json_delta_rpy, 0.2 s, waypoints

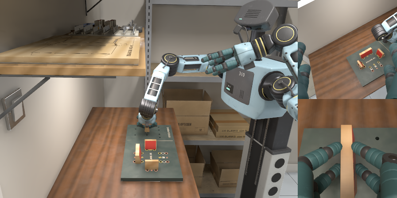R 478 -200 71, -17 -70 -70, -97 24 0, 10, tips 19 -14 130, 19 13 130, -19 18 130, -19 -14 131. L 377 213 458, 75 -47 -45, -62 -74 -26, 112, tips 19 66 131, 19 -66 131, -19 -66 131, -19 66 131. Base. Camera 782 921 635, -25 -90 -35, -96 26 2

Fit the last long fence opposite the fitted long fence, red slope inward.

{"right": {"position": {"x": -0.6, "y": 3.4, "z": 40.6}, "rotation": {"roll": -0.1, "pitch": 0.1, "yaw": 2.0}, "grip": 0.00, "thumb": {"thumb_x": 0.0, "thumb_y": 15.2, "thumb_z": -6.8}, "index": {"index_x": 0.0, "index_y": -23.1, "index_z": -12.4}, "middle": {"middle_x": 0.0, "middle_y": -23.6, "middle_z": -11.5}, "ring": {"ring_x": 0.0, "ring_y": 24.7, "ring_z": -12.5}}, "left": {"position": {"x": -0.4, "y": 0.1, "z": 0.0}, "rotation": {"roll": 0.1, "pitch": 0.0, "yaw": 0.0}}}
